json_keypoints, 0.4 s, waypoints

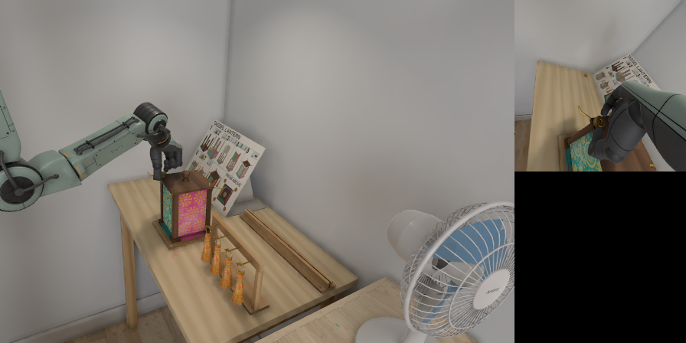R 460 310 194, 3 4 -100, 49 87 5, 18, tips 22 30 128, 23 82 130, 8 52 89, -13 49 80. Base. Camera 340 -715 660, 37 84 -39, 93 -36 10
{"arm": {"points": [456.7, 305.3, 313.5, 450.8, 293.4, 192.7, 469.1, 326.1, 194.5], "thumb": [22.0, 30.4, 128.3], "index": [23.0, 81.8, 130.1], "middle": [8.3, 52.2, 89.3], "ring": [-13.4, 48.8, 79.5]}, "base": [0.0, 0.0, 0.000]}

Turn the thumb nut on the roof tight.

{"arm": {"points": [456.3, 306.7, 308.4, 452.8, 299.2, 187.9, 466.2, 323.1, 189.2], "thumb": [22.0, 38.5, 128.3], "index": [24.0, 73.6, 130.1], "middle": [8.3, 52.5, 88.6], "ring": [-13.4, 49.1, 79.0]}}
